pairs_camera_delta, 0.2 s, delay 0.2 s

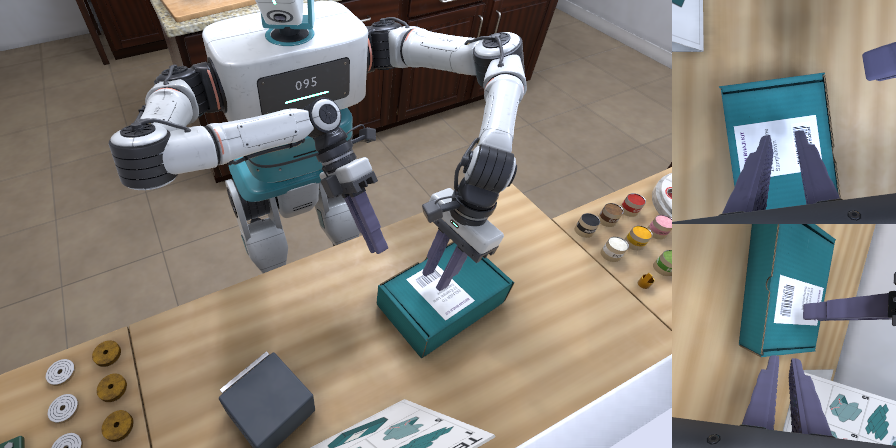R 78 40 849, 41 89 19, 40 1 -92, 13. L 191 99 848, -15 70 69, -56 -64 53, 27. Base. Camera 826, -1 -66 -75

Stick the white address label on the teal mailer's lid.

R: position x=-30 y=+0 z=-19 rotation rx=+4.9 ry=-2.4 rz=+1.1 | L: position x=-7 y=+12 z=+28 rotation rx=+1.0 ry=+0.0 rz=+0.7 | base forward=+0 left=+0 turn_left=+0.0
